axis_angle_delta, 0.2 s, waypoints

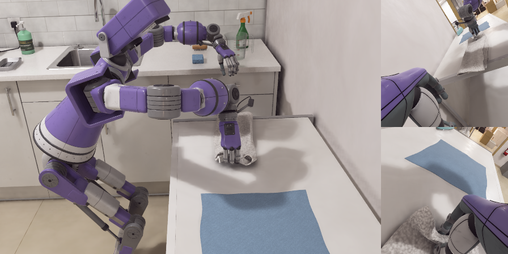R 523 -274 20, 8 18 -98, -5 -98 -18, 11, tips 15 24 125, 21 52 126, 4 50 126, -13 48 122. L 560 360 113, 12 -23 -97, -46 85 -26, 45, tips 15 -17 125, 21 -77 126, 4 -77 125, -12 -77 121. Camera 375 -1399 712, 0 89 -45, 100 -2 -3

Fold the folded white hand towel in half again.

right position: 0.0 1.6 4.8; rotation: -0.99 0.11 -0.11 0.5; gripper: 0.0; thumb: 0.2 2.8 -0.8; index: -0.1 -1.5 -0.6; middle: 0.0 -0.5 -0.4; ring: 0.0 -0.1 0.0
left position: -0.1 0.0 0.0; rotation: -0.01 0.10 -1.00 0.6; gripper: 4.6; thumb: 0.0 0.0 0.0; index: 0.0 0.1 0.0; middle: 0.0 0.0 0.0; ring: 0.0 0.0 0.0
